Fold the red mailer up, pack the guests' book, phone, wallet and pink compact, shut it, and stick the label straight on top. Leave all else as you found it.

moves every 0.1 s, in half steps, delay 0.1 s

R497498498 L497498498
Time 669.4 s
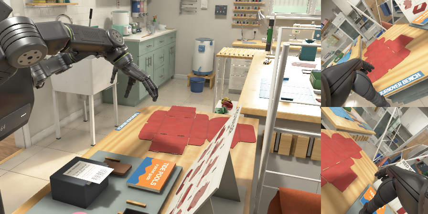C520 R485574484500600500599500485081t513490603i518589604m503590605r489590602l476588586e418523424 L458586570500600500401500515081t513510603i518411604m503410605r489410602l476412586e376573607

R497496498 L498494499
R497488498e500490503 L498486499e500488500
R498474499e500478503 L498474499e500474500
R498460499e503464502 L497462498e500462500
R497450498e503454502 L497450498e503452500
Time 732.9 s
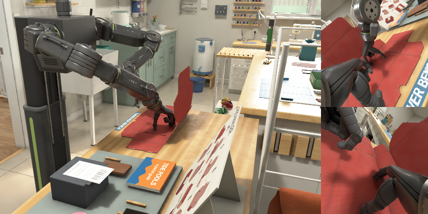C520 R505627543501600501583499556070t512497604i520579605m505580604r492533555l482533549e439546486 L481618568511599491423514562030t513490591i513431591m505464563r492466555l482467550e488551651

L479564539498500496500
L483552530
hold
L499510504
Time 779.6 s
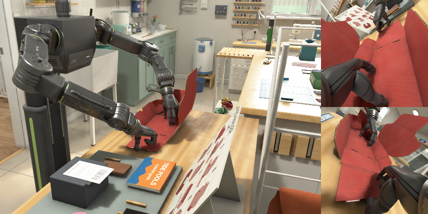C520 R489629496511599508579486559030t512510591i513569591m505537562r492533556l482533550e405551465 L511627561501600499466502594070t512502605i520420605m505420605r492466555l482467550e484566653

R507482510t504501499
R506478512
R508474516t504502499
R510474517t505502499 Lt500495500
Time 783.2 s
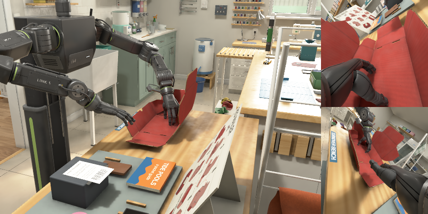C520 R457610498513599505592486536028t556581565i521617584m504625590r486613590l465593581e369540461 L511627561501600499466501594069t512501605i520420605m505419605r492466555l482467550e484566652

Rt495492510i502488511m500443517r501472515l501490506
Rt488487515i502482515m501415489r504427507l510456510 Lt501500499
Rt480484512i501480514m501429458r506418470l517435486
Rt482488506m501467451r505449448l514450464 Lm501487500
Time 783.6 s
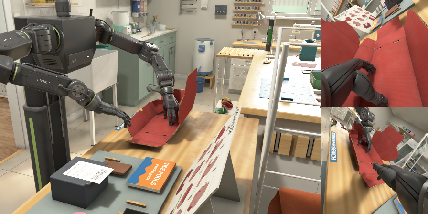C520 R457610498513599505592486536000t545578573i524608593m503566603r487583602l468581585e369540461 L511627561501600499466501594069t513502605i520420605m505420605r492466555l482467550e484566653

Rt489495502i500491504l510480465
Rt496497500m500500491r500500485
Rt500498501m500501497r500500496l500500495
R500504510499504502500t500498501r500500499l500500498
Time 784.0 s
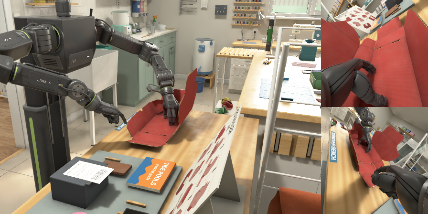C520 R457610499513599505592486536000t528567579i524592602m504533555r492531550l482531549e369540461 L511627561501600499466502594070t513502604i520420605m506419605r492466555l482467550e484566653

R491506543499516502500t500499500
R482508574499528502500l500500498
R484520592500536500500 Lt500500501
R490540597501536498500
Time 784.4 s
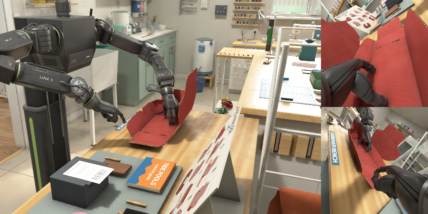C520 R455610505512599503595488529000t528565579i524592602m504534554r492531549l482531548e370540461 L511627561501600499466502594070t513502604i520420605m506419605r492466555l482467550e484566653

R503572580502528497500l500500499
R515600554
R526582525503502500500 Lt500501500
R539536501502494501500 Lm500488500
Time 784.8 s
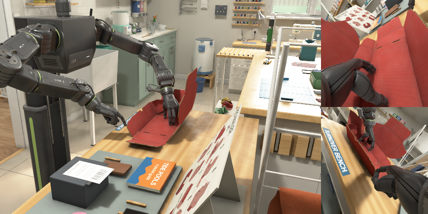C520 R454624520513599502598486511000t528565579i524592602m504534554r492531549l481531546e389550461 L511627561501600499466501594069t513501605i520420605m506419605r492466555l482467550e484566653

R545496486499488504500
R550480480498480506500
R553480482498470509500
R555480486498464509500
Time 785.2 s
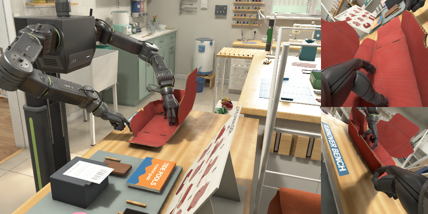C520 R461625519511599502598488518000t528565579i524592602m504534554r492531549l481531546e392548461 L511627561501600499466501594070t512502605i520420605m505420605r492466555l482467550e484566652

R556480492497460508500
R558480496498456506500i500502499e560452510
R558482506497454508500i500503499e571452515
R557484517497454508500e584446525 Lm501487500e496510495
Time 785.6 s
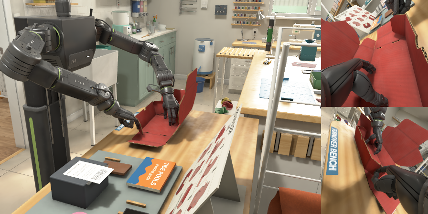C520 R470622517506600503591494542000t528565579i524590602m504534554r492531549l481531546e400540462 L511627561501600499466501594070t512502605i520420605m505420605r492466555l482467550e484566653

R550488530494454508500e588448533
R543492537495454506500i501503499e583460537
R529500544496458505500i501504499e557496527
R517506550499466502500e538518519
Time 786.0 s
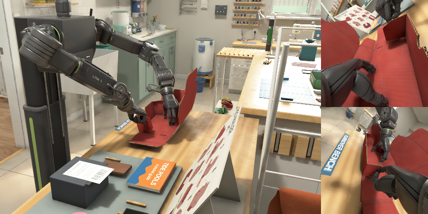C520 R478619521500600501575499567000t528565579i524591602m504534554r492531549l481531546e415532467 L511627561501600499466501594070t513502605i520420605m506420605r492466555l482467550e484565652

R501512548500476500500e520534507 Lt500501499
R492512541i501503499e509528502 Lm500486500
R490512527i501503499e500524500 Lm500486501e495516496
R495506514i501502499
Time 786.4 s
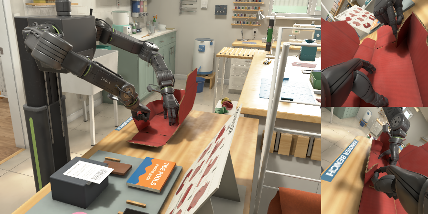C520 R479620530500600500562500578000t528565579i524595602m504534554r492531549l481531546e420536470 L511627561501600499466501594070t513502604i520420605m506419605r492466555l482467550e484565653

R505494484502506501500i501500499e483506490
R511484448502514501500i501499500e463504483
R500480423503524500500i501499500
R480482413506532495500i500498500e406508462 Lt499501501m499487500
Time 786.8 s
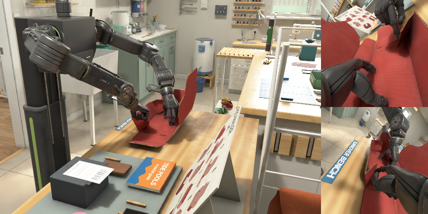C520 R479619528500600500565500576000t528565579i525596601m504534554r492531549l481531546e417537468 L511627561501600498467502594070t513502604i520420605m506419605r492466555l482467550e484566653

R469490412508536489500i499497501e389514462
R474494408512538484500
R498498409514538481500
R527500410514538478500 Lm500486500
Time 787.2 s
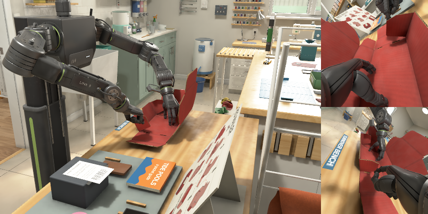C520 R474616510508599506581490558000t528565579i524593602m504534554r492531549l481531546e396540461 L511627561501600499467502594070t512502605i520420605m505419605r492466555l482467550e484566653

R553512425513534480500
R573528442510528480500
R585542456508524479500
R590548462507522478500 Lm501486500
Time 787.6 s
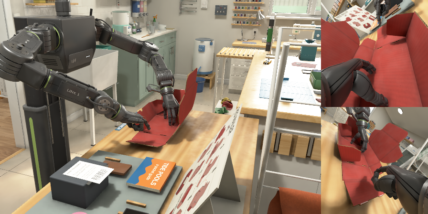C520 R482618498521597510588477541000t528565579i524593602m504534554r492531549l481531546e395543461 L511627561501600499466502594070t512502605i520420605m505419605r492466555l482467550e484566653

R589550471506520482500
R588552486505516486500 Lt500501499
R577544517503510490500
R561528548
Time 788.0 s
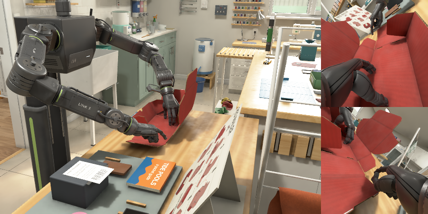C520 R499627494534593511589464528000t528565579i524593602m504534554r492531549l481531546e404559467 L511627561501600499466502594070t513502604i520420605m505419605r492466555l482467550e484566653

R527506555500500500500 Lt500501500
R495486541498496506500
R475472531496492512500
R467466528494488515500i502501500
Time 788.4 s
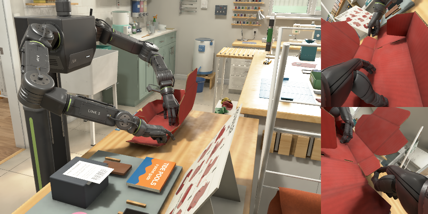C520 R503628501534593511589464528000t528565579i522591602m504534554r492531549l481531546e404566469 L511627561501600498466502594070t513502604i520420605m505420605r492466555l482467550e484566653

R468468533494486518500 Lm500486499
R470474540493486520500i502501500
R480480550493486520500i502501499 Lm500486499
R491484556493488520500i502502499
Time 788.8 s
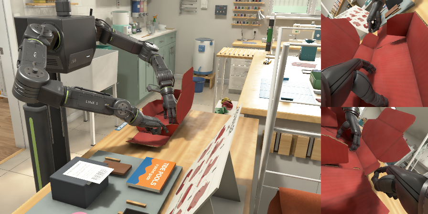C520 R497622506524597509590474535000t528565579i524592602m504534554r492531549l481531546e402560466 L511627561501600499466502594071t513502604i520420605m505418605r492466555l482467550e484566653

R504488558493488520500 Lm500488500
R517492558491490518500i500500499
R529498554492492517500
R537504550494496515500 Lm500489501
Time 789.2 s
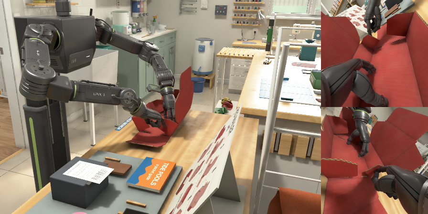C520 R496620516512599506590487542000t528565579i525593602m504534554r492531549l481531546e408558468 L511627561501600499467501594071t513502604i520420605m505418605r492466555l482467550e484566652

R542506541494498515500i501499500 Lt500500501
R543506532492498514500
R536506519494498511500 Lm500489501
Ri500501500 Lm500490501
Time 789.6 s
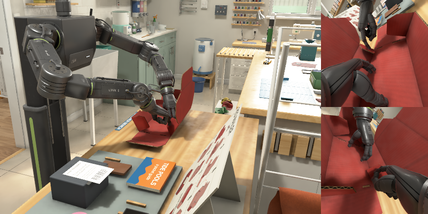C520 R502620524502600502589497545000t528565579i525590602m504534554r492531549l481531546e420559474 L511627561501600499467501594071t513502605i520420605m505418605r492466555l482467550e484565652

R488498486501500498500 Li500501501m500496501
R457488463504502491500 Lt500495501i499503501m500502501r500500499l500500499
R445482439505502486500i499501500 Lt500490501i499506501m500506500r500500497l501500498
R453482423507500488500 Lt500484501i499507500m500508500
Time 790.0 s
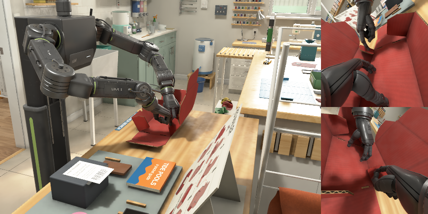C520 R499619521503600502589496545000t528565579i525591602m504534554r492531549l481531546e414558470 L511627560501600499467501594070t513503605i520421606m505419605r492466555l482467550e484565652

R472488434504500491500i500502500e441476469 Lt500484501l501500498
Ri500501500 Lt500485501m500506501r500500498l501500498
R498498489 Lt500487501i500505501r500500498
R503500500 Lt500489501i500504501m500505501r500500498l500500498
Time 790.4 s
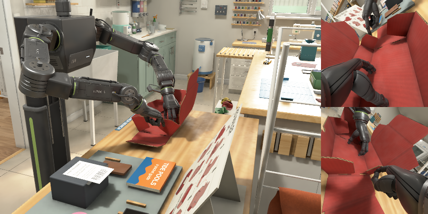C520 R494617511509600504589490544000t528565579i524593602m504534554r492531549l481531546e407555466 L511627560501600499467501594071t512503605i519421605m505420604r492466552l483467547e484565652

Lt500491501i500503501m500504501r500500498l500500498
Lt500492501i500502500r500500498
Lt500493501m500503501r500499498l500499499
hold
R504504501 Lt500494501i500501501r500498500
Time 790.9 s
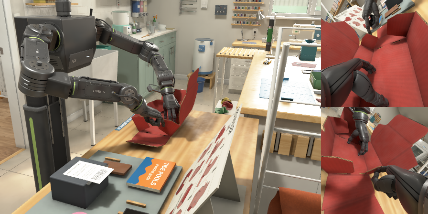C520 R495617511509600504589490544000t528565579i524592602m504534554r492531549l481531546e407555466 L511627560500600499467501594071t513503605i520421605m505419604r492466549l482467545e484565652

Lt500495500m500502501l500500501
Lt500496500r500500502
Lt500495501i500501500l500500502
Lt500496501
Lm500502501r499500501
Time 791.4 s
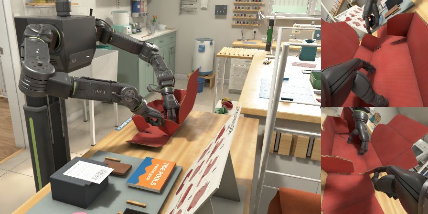C520 R495617511509600504589490544000t528565579i524592602m504534554r492531549l481531546e407555467 L511627560500600499467501594071t513503604i519421606m505419604r492465551l482466546e484566652

R499500494501498498500 Lt500497501i501500500r500500502
R486498465505498494500 Lt500498501m500501501l500501501
R473496432507494488500 Lt500498500i500499500
R458496416508492486500 Lt500496500i500501500m500502501
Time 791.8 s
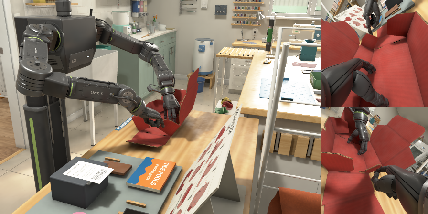C520 R493617507511599506588488545000t528565579i524592602m504534554r492531549l481531546e405555466 L511627560500600499467501594071t513503605i520421606m505419604r492465552l482467547e484565652

R449498415508490486500 Lt500493501i500502500m500503501
R443500415508490486500 Lt500494501i500501500r499500499l501499499
R449500422507490488500 Lt500495501m500502501
R467500448504494491500 Lt500496501r500500499
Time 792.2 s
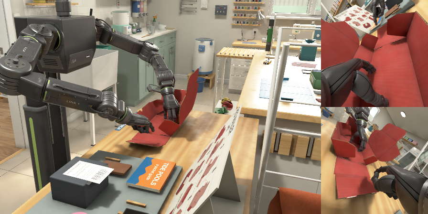C520 R483616490520597512583476550000t528565579i524592602m504534554r492531549l481531546e388553462 L511627560500600499467501594071t513504604i520421605m505419604r491465552l482466547e484565652

Li500500501m500501501
Lt500497500r500500501l500500501
R503502502 Li501499500
Lt500495501i500501500m500502501
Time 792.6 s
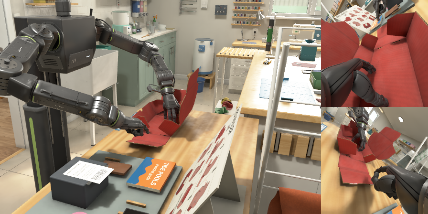C520 R481616487522597514582474551000t528565579i524592602m504534554r492531549l481531546e386553462 L511627561500600499467501594071t513503604i519420606m505419604r492465552l482466547e484566652

R496506495500498500500
R475518469502490497500 Lt500496501
R457536448506482492500 Lt500497501i501500500
R459554445508484489500
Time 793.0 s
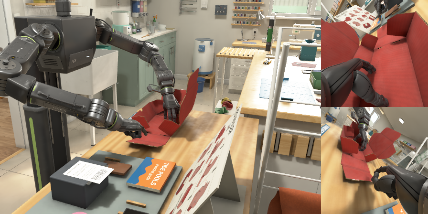C520 R478618484523596515580473553000t528565579i524592602m504534554r492531549l481531546e384553462 L511627560500600499467501594071t512503604i519421606m505419604r492465553l482466548e484565652

R475566459508492489500 Lt500496501
R493568482 Lt500495500i500501500m500502501
R504558505 Lt500493501i500502500m500503501r500500499l500500499
R513534532 Lt500492501r500500498l500500498
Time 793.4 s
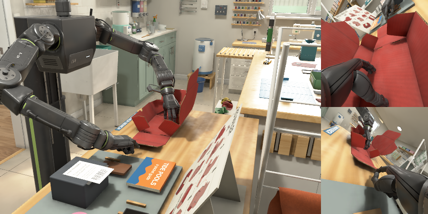C520 R474629477527594521575465556000t528565579i524592602m504534554r492531549l481531546e382560464 L511627560500600499467501594071t512504604i519421605m505419604r492465553l482466548e484565652

R521514553 Lt500493501i500501500
R524496565 Lt500495500m500502501
R524486568 Ll501500501
R523478567 Lt500496500i500500501m500501501r500500501
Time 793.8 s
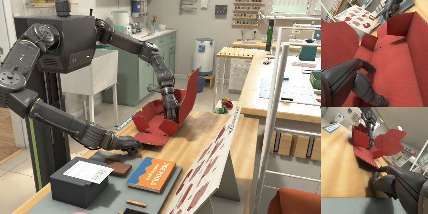C520 R477632486527594520575466556000t528565579i524592602m504534554r492531549l481531546e385563465 L511627560501600499467501594071t512504604i519421605m505419604r492465551l482466546e484565652

R524474565 Lt500496501r500500502l500500502
R524472565499500502500 Lt500497501
R525470564498500503500
R523468562495498506500 Li501500500r500501501
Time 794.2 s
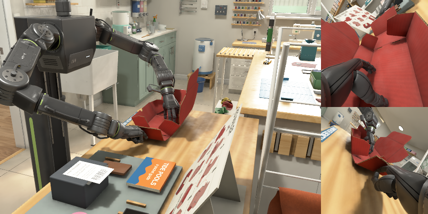C520 R481626499527594520576467556000t528565579i523590603m504534554r492531549l481531546e388561464 L511627560500600499467501594071t512503604i519421606m505419604r492465553l482466548e484566652

R524466565493498510500e546456492 Ll501501501
R524466565490498513500i502503499e559448494 Lr500500501
R523466562489500514500
R521470556490500517500i502503499
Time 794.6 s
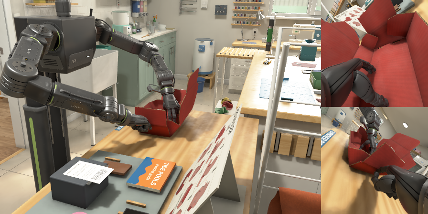C520 R484621509521596516577474558000t528565579i524591603m504534554r492531549l481531546e395555463 L511627560500600499467501594071t512503604i519421606m505419604r492466554l482467549e484566652

R518478546489500514500i502503499
R512488527
R508494513 Li500499500
Ri501504498 Lr500500501
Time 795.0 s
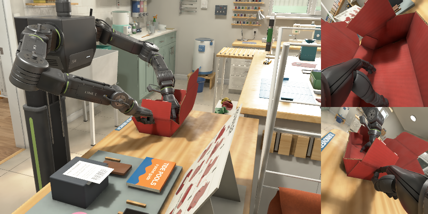C520 R486617516514598510579483559000t528565579i524591603m504534554r492531549l481531546e403550464 L511627560500600499467501594071t513503604i520421606m505419604r492466554l482467549e484566652

hold
Ri501505498
Ri501505498
Ri502506498
R499504494i501506497
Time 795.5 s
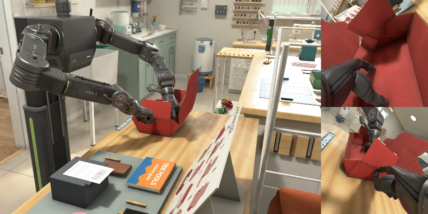C520 R486617516514598510579483559000t528565579i524591602m504534554r492531549l481531546e404550464 L511627560500600499467501594071t512503604i519421606m505419604r492466555l482467549e484566652

R489514462505500496500
R476524425506500492500i501504498
R468526402507502490500i501503499
R464520394i500501500
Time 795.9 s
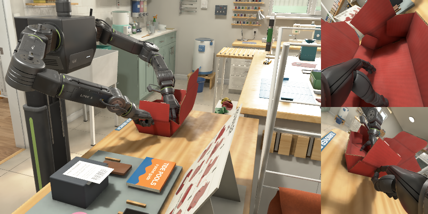C520 R484619510516598513578480559000t528565579i525595600m504534554r492531549l481531546e399550463 L511627560500600499467501594071t513503604i519421606m505419604r492466555l482467549e484566652

R459508397501504498500i499497501
R450492406498506503500i499496502
R440472420494512508500
R437462438493514510500i500498501
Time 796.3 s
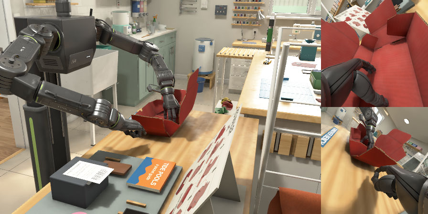C520 R475620489518597513580478556000t528565579i525594601m504534554r492531549l481531546e383550461 L511627560500600499467501594071t512503604i519421606m505419604r492466555l482467549e484566652

R455470464494510508500
R481486486
Lt500498500
hold
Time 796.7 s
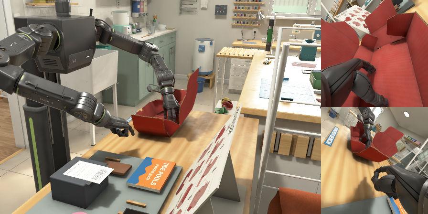C520 R467615483515598509584482552000t528565579i525592602m504534554r492531549l481531546e376545461 L511627560500600499467501594071t512503604i519420606m505419604r492466555l482467549e484566652

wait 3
Rt500498503i499500500m500499501
Rt499486515i498499501m500498512
Rt493458527i497498502m500511537r500500501l501501501
Rt490436521i497497502m500540547r500501504l501501502
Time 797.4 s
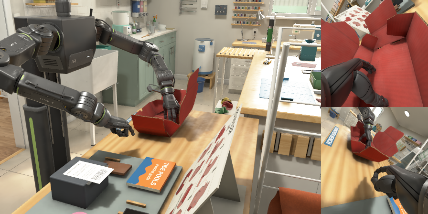C520 R467615483515598509584483552000t528562584i524592602m504532557r492531549l481531546e377545461 L511627560500600499467501594071t512503604i519420606m505419604r492466555l482467549e484566652

Rt489446510i497497501m501549535
Rt490462498m501540513
Rm501522501l500500501
Rm500512499r500501501
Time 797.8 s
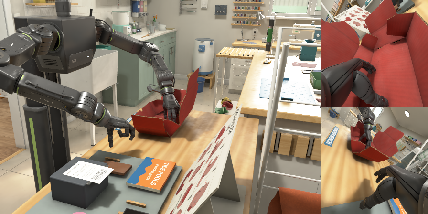C520 R467615483515598509584483552073t516498606i520589604m505578606r492532553l482532548e377545461 L511627560500600499467501594071t512503604i519420606m505419604r492466555l482467549e484566652

Rm500506500l501500501
R503474500t500504501i500492501m500494500r500501502l500501502
R503426500t500504501m500494500
R505384504t500506501m500495500
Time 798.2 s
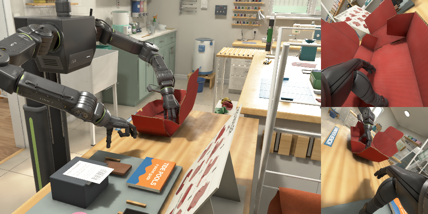C520 R467613483515598509584483552080t513492604i520584605m505585605r492533555l482532550e375544461 L511627560500600499467501594071t512503604i519421606m505419604r492466555l482467549e484566653

R504364508500502503500t500505501i500497501
R508384536499506504500t500512501i500494501m500495500r500500499l501500498
R516428579498512509500t500501500i500499500m500499500r500501500l501500500
R523468617497516510500t500505500i500497500m500496500r500500499l500500499e542500494
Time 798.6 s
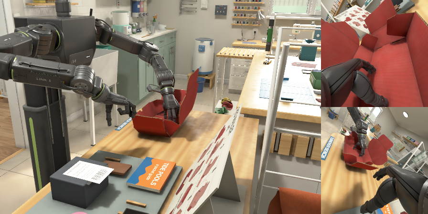C520 R468592485514599508584483551068t513499605i520579606m505582605r492534555l482533550e372540461 L511627560500600499467501594071t512503604i519420606m505419604r492466555l482467549e484566652

R527492638496518512500t500496499i500503499m500501500r500500501l500500501
R528500643494520511500i500503500
R528502643494520511500m500501500
R528504643496520512500
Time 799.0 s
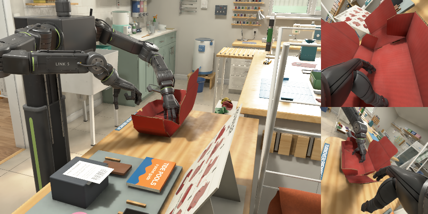C520 R471589507507600504590491542068t513499605i520580605m505580605r492534555l482533550e383541460 L511627560500600499467501594071t512503604i519420606m505419604r492466555l482467549e484566652

R529508642496520512500e647522530
R531524635496518509500e648530546
R536546626e634542558
R535572611e609558564
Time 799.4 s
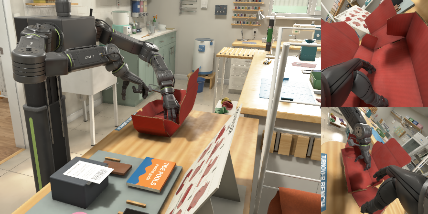C520 R476590532501600500595499531070t513498604i520581605m505581605r492534556l482533550e408546465 L511627561500600499467501594071t512503604i519420606m505419604r492466555l482467549e484566652

R532594594502502501500e582566561
R525612566
R519626534
R520622507
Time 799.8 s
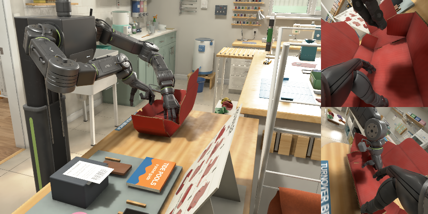C520 R481605550499600500596501529070t513498604i520581605m505580605r492534556l482533550e425557476 L511627561500600499467501594071t513503604i519420606m505419604r492466555l482467549e484566652

R530602490
R535574483
R536550485e506512509
R527532488
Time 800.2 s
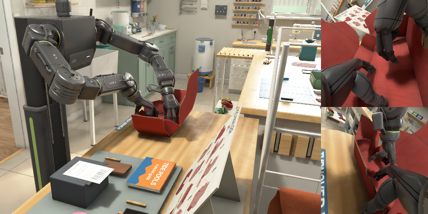C520 R486624551499600500596501529071t513497604i520581605m505580605r492534556l482533550e425566480 L511627561500600499467501594071t512503604i519420606m505418604r492466555l482467549e484566652

Rt499501500
hold
R504506498t499501500
hold
